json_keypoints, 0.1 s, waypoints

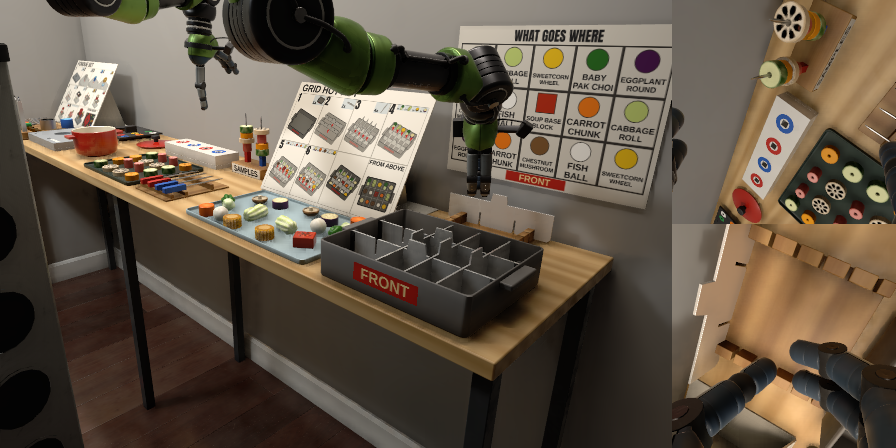R 576 -430 119, 26 -2 -96, -94 -24 -25, 9, tips 0 -14 146, 12 13 147, -12 12 147. L 705 293 252, 53 10 -84, -84 -5 -54, 126, tips 0 75 145, 12 -74 147, -12 -74 147. Base. Camera -344 -616 369, 83 44 -35, 47 -88 1
{"right": {"points": [544.4, -427.1, 234.3, 589.4, -426.1, 122.1, 562.1, -433.2, 114.9], "thumb": [0.0, -13.7, 145.7], "index": [11.5, 12.5, 146.6], "middle": [-11.5, 12.5, 146.6]}, "left": {"points": [641.3, 281.5, 353.0, 643.7, 290.1, 212.8, 766.6, 296.7, 291.4], "thumb": [0.0, 75.2, 145.4], "index": [11.5, -74.1, 146.5], "middle": [-11.5, -74.1, 146.5]}, "base": [0.0, 0.0, 0.000]}

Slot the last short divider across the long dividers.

{"right": {"points": [574.2, -434.9, 232.2, 627.0, -439.7, 123.5, 599.0, -440.7, 114.0], "thumb": [0.0, -13.9, 145.0], "index": [11.5, 12.8, 146.4], "middle": [-11.5, 12.8, 146.4]}, "left": {"points": [642.9, 282.0, 353.2, 643.9, 289.8, 213.0, 767.6, 296.8, 290.4]}, "base": [-0.6, -0.5, 0.000]}
